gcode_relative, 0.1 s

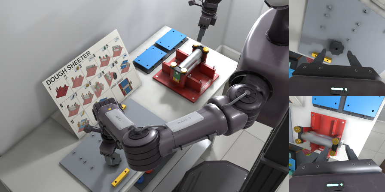R 395 -356 179, 6 22 -97, 15 -97 -21, 56. L 458 337 69, 0 1 -100, 17 -98 -1, 70. Base. Camera 38 831 1206, 31 -55 -77, -87 -49 0

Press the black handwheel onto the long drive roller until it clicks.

T1 G91 G1 X3.0 Y4.6 Z2.4 A-3.4 B1.3 C-4.9 S56.2
T2 G91 G1 X-0.5 Y0.3 Z-3.8
